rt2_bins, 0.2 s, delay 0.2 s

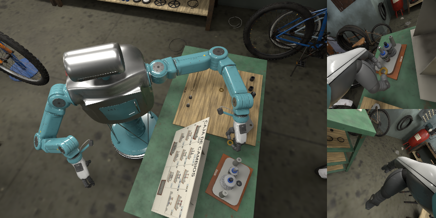R 425 -226 17, -10 0 -100, 100 0 -10, 96, tips 15 -12 123, 21 106 124, 4 106 125. L 508 478 132, -1 -21 -98, -100 -3 1, 11, tips 17 -28 107, 18 -65 108, 7 -44 65. Base. Camera 741 138 1026, -49 8 -87, 26 96 -6

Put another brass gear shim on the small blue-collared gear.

0 128 128 128 128 128 128 0 128 128 128 128 128 128 128 128 128 156 126 134 128 128 154 255 128 128 128 128 128 128 128 128 128 128 128 128
